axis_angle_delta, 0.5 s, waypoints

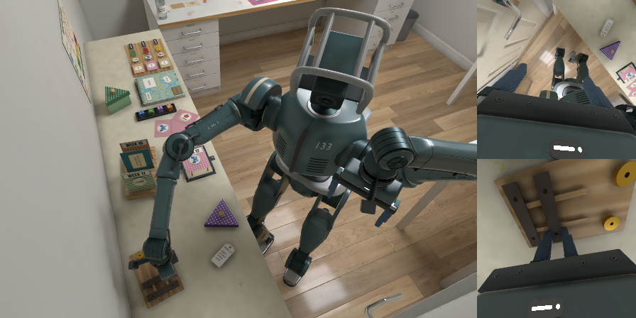R 590 -177 25, 0 1 -100, -39 -92 -1, 21. L 279 215 481, 0 0 -100, 0 -100 0, 110. Base. Camera 734 213 1114, -49 -36 -79, -61 79 2

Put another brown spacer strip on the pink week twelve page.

right position: -0.5 -0.1 1.7; rotation: -0.01 -0.03 1.00 0.5; gripper: 0.0
left position: 0.0 0.0 0.0
base: 0.0 0.0 0.0
